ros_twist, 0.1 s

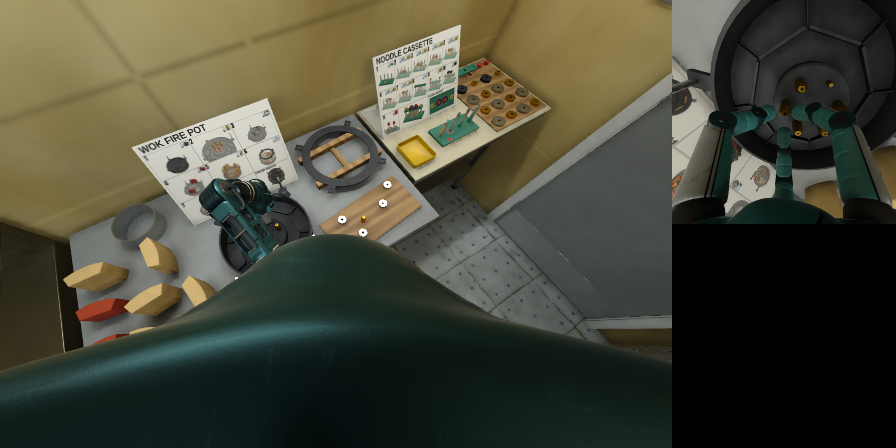R 443 223 102, 3 -1 -100, -87 49 -3, 24, tips 0 -20 151, 17 10 151, -18 10 151. Base. Camera 90 -1 802, 41 -1 -91, -2 -100 0

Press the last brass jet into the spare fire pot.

twist: {linear: {x: 0.013, y: -0.182, z: 0.032}, angular: {x: 0.02, y: 0.05, z: -0.08}}
gripper: {position: 0.033}
thumb: {thumb_x: 0.000, thumb_y: 0.000, thumb_z: 0.000}
index: {index_x: 0.000, index_y: 0.000, index_z: 0.000}
middle: {middle_x: 0.000, middle_y: 0.000, middle_z: 0.000}
cmd_vel: {linear: {x: 0.000, y: 0.000}, angular: {z: 0.00}}
